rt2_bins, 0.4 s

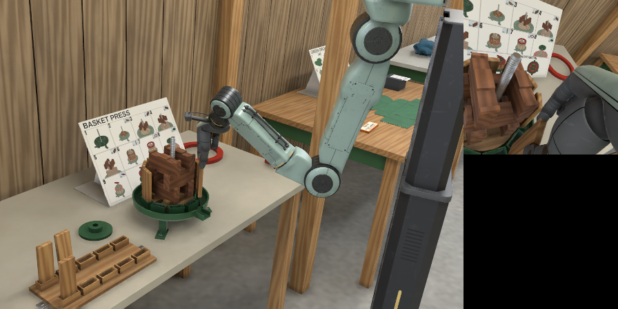R 528 -1 239, 8 6 -100, 50 -87 -1, 20, tips 20 29 148, 20 83 150, 8 54 76, -13 52 67. Base. Camera -31 1373 930, 29 -86 -41, -93 -35 8

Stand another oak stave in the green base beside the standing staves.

0 142 105 117 128 127 97 244 128 128 128 128 128 128 128 128 128 128 128 128 128 128 128
